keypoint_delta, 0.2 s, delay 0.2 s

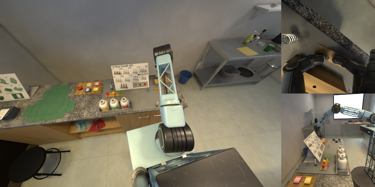R 256 920 926, 0 100 0, 76 1 65, 22, tips 0 -24 157, 30 124 157, 0 22 160, -30 124 157. Base. Camera 941, 0 81 58, 100 0 0

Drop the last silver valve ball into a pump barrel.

R498502500497499498504499504t500499501i500499501m500500500r500499501 B500500500
